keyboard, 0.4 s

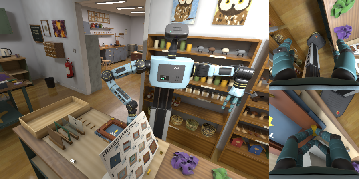R 11 727 798, 5 100 0, 98 -5 21, 0, tips 18 -8 130, 19 9 131, -19 6 130, -19 -4 130. L 629 412 682, 0 100 0, -82 0 -58, 112, tips 19 66 131, 19 -66 131, -19 -66 131, -19 66 131. Base. Camera 787, 2 42 91, 100 -4 0

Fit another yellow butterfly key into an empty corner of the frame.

R> d1 f9 x1
